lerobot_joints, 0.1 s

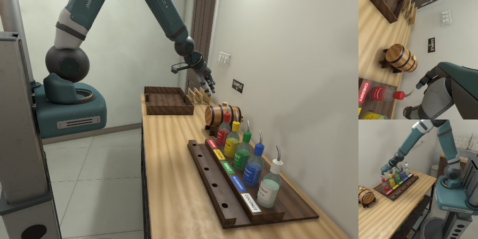R joints 4 18 122 -7 -46, 600 -49 304, 27 -45 -85, 86 52 0, 29, tips 15 16 124, 15 78 125, 6 43 74. Torso joints 781. Base. Camera -22 -701 540, 53 75 -39, 83 -55 8
{"j1.pos": 3.7, "j2.pos": 17.5, "j3.pos": 122.5, "j4.pos": -7.3, "j5.pos": -45.7, "grip.pos": 30, "thumb_x.pos": 15.4, "thumb_y.pos": 16.4, "thumb_z.pos": 124.2, "index_x.pos": 15.1, "index_y.pos": 77.9, "index_z.pos": 125.4, "middle_x.pos": 5.7, "middle_y.pos": 43.1, "middle_z.pos": 74.1, "t1.pos": 780.6, "forward.pos": 0.0, "left.pos": 0.0, "turn_left.pos": 0.0}

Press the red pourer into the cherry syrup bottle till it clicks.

{"done": true}
